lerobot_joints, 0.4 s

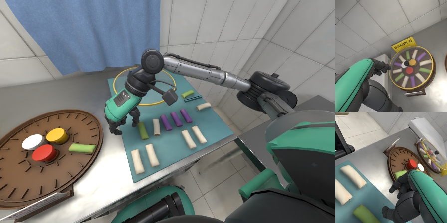R joints 83 48 -69 121 101 -70 -34, 389 -29 59, 0 0 -100, -21 98 0, 20, tips 14 23 124, 15 71 125, 6 44 74, -10 40 66, -21 40 59. L joints 120 109 -57 119 91 -102 27, 337 480 299, 0 0 -100, -94 -33 0, 96, tips 15 12 123, 21 -106 124, 4 -106 125, -13 -107 122, -28 -104 102. Torso joints 154. Base. Head -26 38. Camera 181 -38 387, 53 -34 -78, -43 -90 11
{"right_j1.pos": 83.3, "right_j2.pos": 48.1, "right_j3.pos": -69.2, "right_j4.pos": 121.2, "right_j5.pos": 100.6, "right_j6.pos": -70.0, "right_j7.pos": -34.2, "right_grip.pos": 21, "right_thumb_x.pos": 14.5, "right_thumb_y.pos": 22.6, "right_thumb_z.pos": 124.0, "right_index_x.pos": 15.1, "right_index_y.pos": 71.5, "right_index_z.pos": 125.3, "right_middle_x.pos": 6.0, "right_middle_y.pos": 43.7, "right_middle_z.pos": 74.2, "right_ring_x.pos": -9.8, "right_ring_y.pos": 40.1, "right_ring_z.pos": 66.0, "right_little_x.pos": -21.1, "right_little_y.pos": 39.6, "right_little_z.pos": 59.3, "left_j1.pos": 120.5, "left_j2.pos": 108.5, "left_j3.pos": -57.0, "left_j4.pos": 119.2, "left_j5.pos": 91.0, "left_j6.pos": -102.3, "left_j7.pos": 27.1, "left_grip.pos": 100, "left_thumb_x.pos": 15.1, "left_thumb_y.pos": 12.0, "left_thumb_z.pos": 123.1, "left_index_x.pos": 21.1, "left_index_y.pos": -105.7, "left_index_z.pos": 124.2, "left_middle_x.pos": 4.0, "left_middle_y.pos": -106.2, "left_middle_z.pos": 125.3, "left_ring_x.pos": -12.5, "left_ring_y.pos": -106.9, "left_ring_z.pos": 121.5, "left_little_x.pos": -28.1, "left_little_y.pos": -104.4, "left_little_z.pos": 102.2, "t1.pos": 154.2, "forward.pos": 0.0, "left.pos": 0.0, "turn_left.pos": 0.0, "pan.pos": -26.0, "tilt.pos": 38.5}

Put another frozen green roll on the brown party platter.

{"right_j1.pos": 80.8, "right_j2.pos": 60.3, "right_j3.pos": -66.8, "right_j4.pos": 128.8, "right_j5.pos": 97.6, "right_j6.pos": -65.2, "right_j7.pos": -25.2, "right_grip.pos": 20, "right_thumb_x.pos": 14.6, "right_thumb_y.pos": 23.1, "right_thumb_z.pos": 124.0, "right_index_x.pos": 14.9, "right_index_y.pos": 71.1, "right_index_z.pos": 125.2, "right_middle_x.pos": 6.0, "right_middle_y.pos": 43.5, "right_middle_z.pos": 74.2, "right_ring_x.pos": -9.9, "right_ring_y.pos": 40.6, "right_ring_z.pos": 65.8, "right_little_x.pos": -20.8, "right_little_y.pos": 39.6, "right_little_z.pos": 59.4, "left_j1.pos": 120.4, "left_j2.pos": 108.5, "left_j3.pos": -57.1, "left_j4.pos": 119.2, "left_j5.pos": 90.9, "left_j6.pos": -102.2, "left_j7.pos": 27.1, "left_grip.pos": 100, "left_thumb_x.pos": 15.1, "left_thumb_y.pos": 12.0, "left_thumb_z.pos": 123.1, "left_index_x.pos": 21.1, "left_index_y.pos": -105.7, "left_index_z.pos": 124.2, "left_middle_x.pos": 4.0, "left_middle_y.pos": -106.2, "left_middle_z.pos": 125.3, "left_ring_x.pos": -12.5, "left_ring_y.pos": -106.9, "left_ring_z.pos": 121.5, "left_little_x.pos": -28.2, "left_little_y.pos": -104.4, "left_little_z.pos": 102.2, "t1.pos": 154.2, "forward.pos": 0.2, "left.pos": 0.0, "turn_left.pos": 0.0, "pan.pos": -26.0, "tilt.pos": 38.5}
